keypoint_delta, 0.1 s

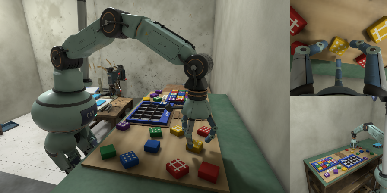R 159 314 502, 0 100 0, 58 0 81, 65, tips 0 -40 146, 35 21 146, -36 20 146. Base. Camera 366, -1 29 96, 100 5 0

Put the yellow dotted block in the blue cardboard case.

R500510500499500500501500500t500501500i500500500m500501500
